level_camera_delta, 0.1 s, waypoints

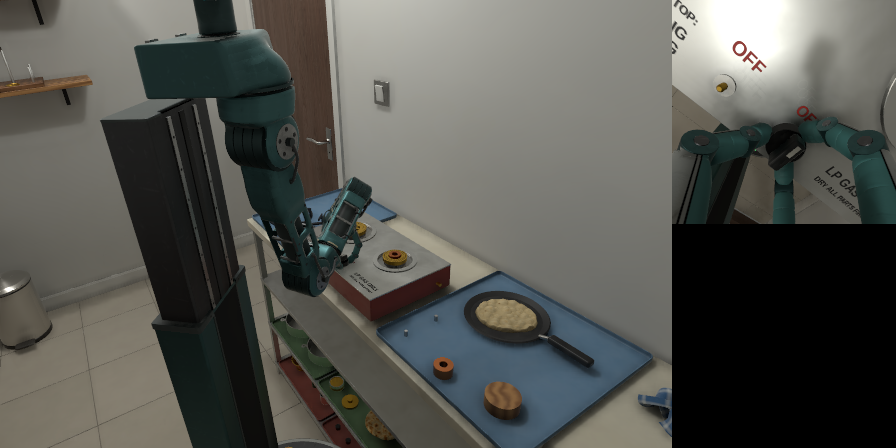R -31 691 1110, 0 100 0, 73 0 -68, 27, tips 0 -21 151, 20 12 151, -19 11 151. Base. Camera 789, -3 46 89, 100 7 0

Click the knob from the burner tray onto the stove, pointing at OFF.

R500496500499500500485t500533479i460477467m540477467 B500500500
